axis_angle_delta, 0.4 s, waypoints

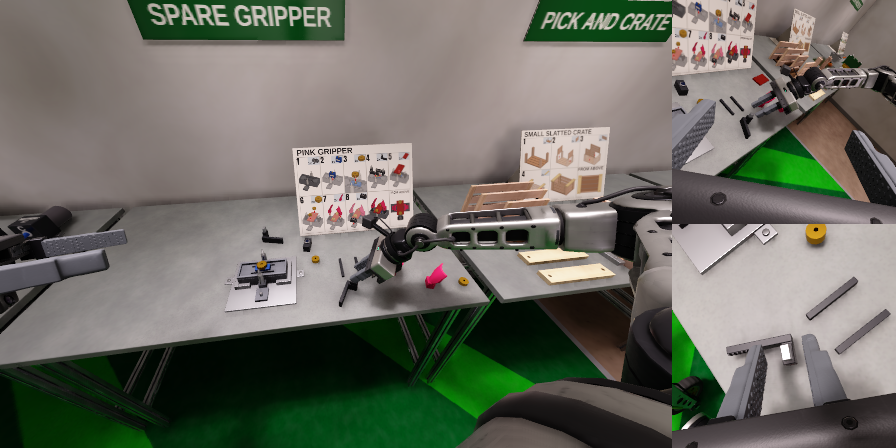R 439 -251 71, 41 42 -81, 71 -70 0, 31. L 408 128 341, 15 -97 -20, -90 -22 37, 110. Base. Camera 118 -37 525, 71 -34 -61, -43 -90 0

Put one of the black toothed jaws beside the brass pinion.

right position: 0.3 0.5 -3.8
left position: 0.0 0.0 0.0
